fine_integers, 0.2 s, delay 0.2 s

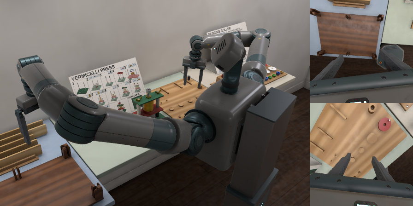R 481 -436 134, 0 1 -100, -94 -35 0, 75. L 501 519 341, 0 0 -100, 0 -100 0, 128. Base. Camera -373 969 1080, 52 -65 -56, -77 -64 3
48076,-43606,13390,-25721,17893,167,7472,50076,51866,34118,31396,12,-20,12800,0,0,0

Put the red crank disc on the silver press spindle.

45848,-54059,9084,-26976,16109,44,7472,50073,51877,34099,31413,13,-22,12800,6,-5,-1
